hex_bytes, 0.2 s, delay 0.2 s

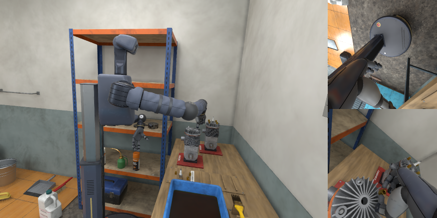R 272 345 1159, 0 100 -1, 22 1 97, 8, tips 17 30 107, 18 64 108, 6 43 73, -10 41 64, -21 39 57. L -134 483 1114, 42 40 -81, 60 -80 -9, 96, tips 15 12 123, 21 -106 124, 4 -106 125, -13 -107 122, -28 -104 102. Base. Camera 602, 1 18 98, 100 -5 0

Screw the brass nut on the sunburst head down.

8018097FE7FE7E8646FBB80D81E7DE80D7F37DC8017FD7E28018007D77FD7FF7E3800800800800800800000800800800800800800800800800800800800800800800800800800
